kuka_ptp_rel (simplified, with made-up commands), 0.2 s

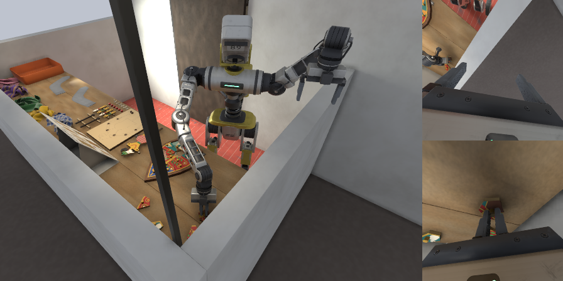R joints 73 1 -103 41 -102 55 -143, 610 -37 30, 29 5 -95, -17 99 0, 12. L joints -13 138 35 79 136 -109 19, 377 339 539, 0 0 -100, 0 100 0, 110. Torso joints 468. Base. Camera 1148 121 960, -73 -16 -66, -21 98 -1

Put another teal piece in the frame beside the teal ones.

R: PTP_REL {A1 0.24, A2 0.21, A3 0.01, A4 0.46, A5 0.00, A6 0.19, A7 0.21}
R: GRIP(0.0)
